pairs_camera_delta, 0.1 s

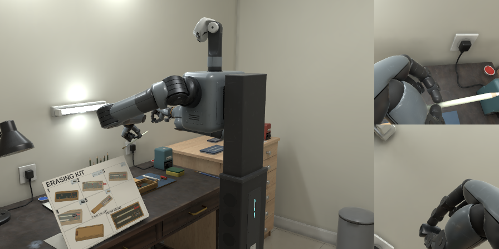R -187 -32 2148, -47 57 67, -55 -79 28, 2, tips 18 33 123, 24 58 125, 6 45 63, -14 43 57. L -273 79 2039, 56 65 51, 79 -24 -56, 0, tips 17 -35 108, 24 -52 110, 6 -45 63, -14 -43 57. Base. Camera 696, 0 -98 -19

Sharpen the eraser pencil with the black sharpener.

R: position x=-14 y=+4 z=-13 rotation rx=-1.1 ry=-1.0 rz=-0.2 grip=-2 thumb thumb_x=+3 thumb_y=+15 thumb_z=-5 index index_x=-1 index_y=-14 index_z=-6 middle middle_x=+0 middle_y=+0 middle_z=+0 ring ring_x=+0 ring_y=+0 ring_z=+0 | L: position x=-14 y=-15 z=+20 rotation rx=+0.5 ry=+1.2 rz=-1.1 grip=+1 thumb thumb_x=+2 thumb_y=-12 thumb_z=-6 index index_x=-1 index_y=+12 index_z=-8 middle middle_x=+0 middle_y=+0 middle_z=+0 ring ring_x=+0 ring_y=+0 ring_z=+0 | base forward=+0 left=+0 turn_left=+0.0
